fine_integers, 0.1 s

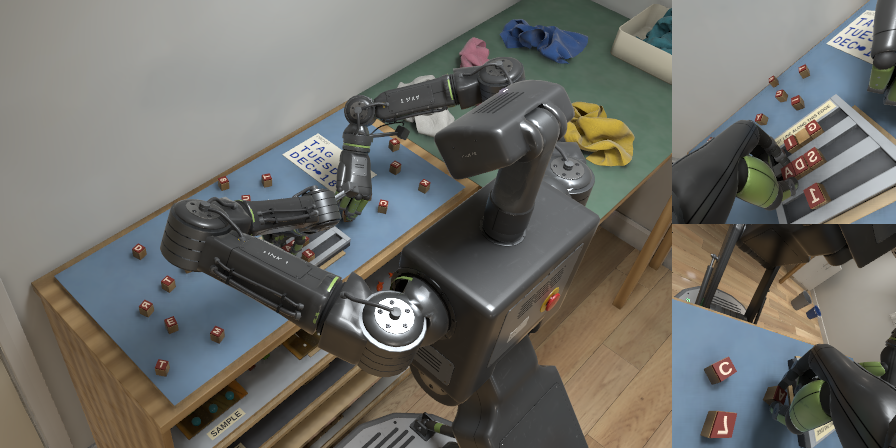R 441 -139 38, 14 20 -97, -82 57 0, 7, tips 15 30 124, 16 60 125, 6 44 71, -10 40 62, -21 39 56. L 444 39 53, -2 -1 -100, -100 -1 2, 7, tips 15 -30 124, 16 -60 126, 7 -45 62, -10 -42 56, -22 -42 51. Base. Camera -298 727 1203, 46 -51 -73, -70 -71 6
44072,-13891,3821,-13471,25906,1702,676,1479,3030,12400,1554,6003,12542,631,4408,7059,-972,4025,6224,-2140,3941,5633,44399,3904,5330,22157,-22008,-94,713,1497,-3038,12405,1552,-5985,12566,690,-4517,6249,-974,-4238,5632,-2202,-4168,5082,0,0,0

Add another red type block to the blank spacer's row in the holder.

44127,-13891,4604,-13473,25909,1705,0,1607,4471,12024,1785,4589,12114,631,4408,6758,-973,4026,5951,-2040,4041,5468,44389,3888,5256,22163,-22013,-71,0,1548,-3135,12355,1602,-5836,12515,687,-4517,6236,-982,-4253,5621,-2172,-4171,5072,-1,0,-2
